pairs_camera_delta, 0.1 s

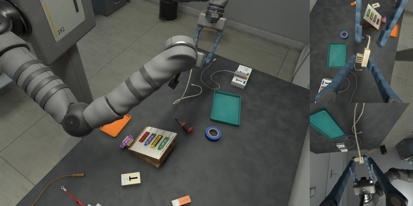R 146 -159 831, 32 -13 94, -91 -32 27, 43. L 183 -176 895, -20 89 40, -91 -33 26, 34. Camera 792, 1 -64 -77

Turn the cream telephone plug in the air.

R: position x=+6 y=-3 z=+21 rotation rx=+0.2 ry=+0.9 rz=+0.2 grip=-7 | L: position x=+0 y=+0 z=+0 grip=-34
